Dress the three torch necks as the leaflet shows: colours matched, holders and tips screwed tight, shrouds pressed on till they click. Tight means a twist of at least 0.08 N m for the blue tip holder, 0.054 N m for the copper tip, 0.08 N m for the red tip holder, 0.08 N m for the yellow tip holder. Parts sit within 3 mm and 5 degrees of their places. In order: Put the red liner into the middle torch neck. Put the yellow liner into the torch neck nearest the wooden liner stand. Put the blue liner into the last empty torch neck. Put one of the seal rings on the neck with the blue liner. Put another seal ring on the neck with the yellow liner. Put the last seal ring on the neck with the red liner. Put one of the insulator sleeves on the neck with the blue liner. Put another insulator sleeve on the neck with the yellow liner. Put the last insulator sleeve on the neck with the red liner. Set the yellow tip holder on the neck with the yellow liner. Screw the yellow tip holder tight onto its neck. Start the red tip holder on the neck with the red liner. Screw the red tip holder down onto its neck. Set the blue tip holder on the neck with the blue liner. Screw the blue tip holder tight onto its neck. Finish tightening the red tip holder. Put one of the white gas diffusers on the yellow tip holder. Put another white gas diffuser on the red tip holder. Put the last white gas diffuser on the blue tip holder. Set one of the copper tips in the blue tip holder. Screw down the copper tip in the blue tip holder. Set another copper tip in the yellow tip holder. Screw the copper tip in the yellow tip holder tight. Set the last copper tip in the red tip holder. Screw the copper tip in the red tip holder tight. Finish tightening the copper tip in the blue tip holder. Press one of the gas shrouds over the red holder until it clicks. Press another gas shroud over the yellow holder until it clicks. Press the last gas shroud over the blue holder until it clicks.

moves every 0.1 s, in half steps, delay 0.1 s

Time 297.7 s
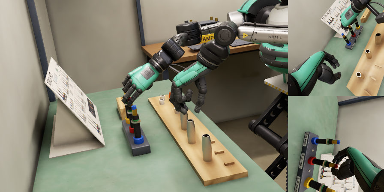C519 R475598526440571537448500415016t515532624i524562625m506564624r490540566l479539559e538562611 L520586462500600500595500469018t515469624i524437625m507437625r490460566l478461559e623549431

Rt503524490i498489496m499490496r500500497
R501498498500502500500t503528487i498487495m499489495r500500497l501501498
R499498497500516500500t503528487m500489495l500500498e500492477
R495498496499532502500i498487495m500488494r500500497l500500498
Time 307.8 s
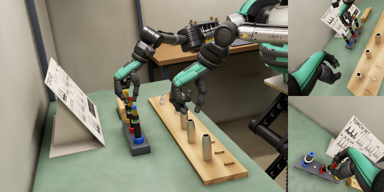C519 R474597527501600500400501491010t515531625i524557626m507555626r490540566l479539560e539567602 L520586462500600500595500469018t515469624i524437625m507437625r490460566l478461559e623549431

Rt501513496m500496497
Rm500496498r500500497l501500497
Ri498492498r500500497l501501498
Ri498492497l501501498
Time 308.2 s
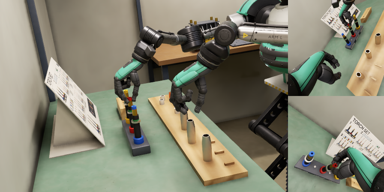C519 R474597527501600500400501491007t515533624i524556626m506555624r490540563l479539556e539567602 L520586462500600500595500469018t515469624i524437625m507437625r490460566l478461559e623549431

Rm500496498r500500497l500500498
hold
Rr500501497l500500498
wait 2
Rr499501498l500501498
hold
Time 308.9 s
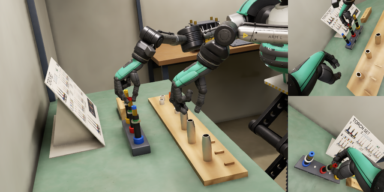C519 R474597527501600500400501491007t515533624i524556626m506555624r490541557l479541552e539567602 L520586462500600500595500469018t515469624i524437625m507437625r490460566l478461559e623549431

hold
Rr500502499l500501499
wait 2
Rt501509497i499495498m499497498r500499501l500499501
Rt500496500i503503500m497503500r500498502l500499502
Rt499495500m497504500r500498503l501499503
Rt497496500i504501500m499505500r500499503
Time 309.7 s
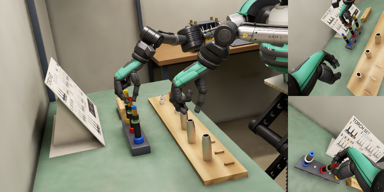C519 R474597527501600500400501491010t515532624i525557625m504556624r490541557l478541552e539567602 L520586462500600500595500469018t515469624i524437625m507437625r490460566l478461559e623549431

Rt495499500i504498500m502504500l501500502
Rt494501500i503497500m504504500r500500502
Rt496503500i501496500m504501500
Rt501508499i498494499m503496499l500500501
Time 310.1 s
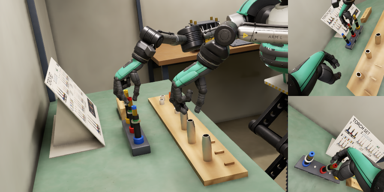C519 R474597527501600500400501491014t509529624i530556626m506561624r490541560l479541554e539567602 L520586462500600500595500469018t515469624i524437625m507437625r490460566l478461559e623549431

Rt506516497i494490498m501490498r500500501
Rt508520495i493488496m499488496
Rt511516496i495493498m498488496
Rr500500501
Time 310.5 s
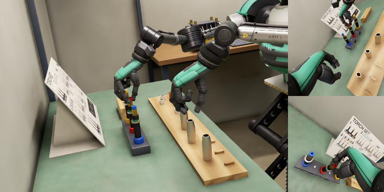C519 R474597527501600500400501491004t511535624i527552626m509557624r490541561l478541555e539567602 L520586462500600500595500469018t515469624i524437625m507437625r490460566l478461559e623549431

Rt511516495i495493497l501499501
Rt510517494i495493496
Rt510518493m496488495
Ri495492495
Rt510519493m497488496
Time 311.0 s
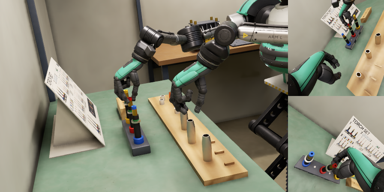C519 R474597527501600500400501490006t511534624i525554626m508556625r490541562l479540556e539567603 L520586462500600500595500469018t515469624i524437625m507437625r490460566l478461559e623549431

Ri496491496m498488495
hold
Rt506499500i499502500m497498499
Rt507496500i501505500m495501500
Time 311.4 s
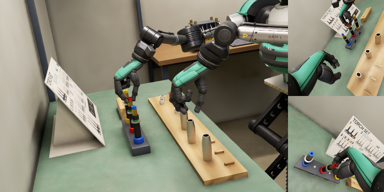C519 R474597527501600500400501491006t512534624i522557626m506553625r490541562l479540556e539567603 L520586462500600500595500469018t515469624i524437625m507437625r490460566l478461559e623549431

Rt507495500m495502500
Rt501497500i503502500m498503500
Rt494498500i506498500m502505500
R500498500t491500500i507494500m505506500
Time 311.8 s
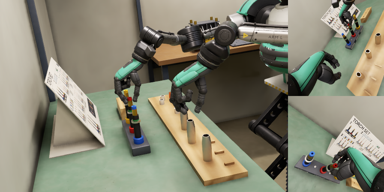C519 R474597527501600500400501491014t518529624i524561626m501555625r490541562l479540556e539567602 L520586462500600500595500469018t515469624i524437625m507437625r490460566l478461559e623549431

Rt491501500i505494500m506506500
Rt496506499i500493499m505500499
Rt503514498i495491498m503493498
Rt507520495i492488496m500488496
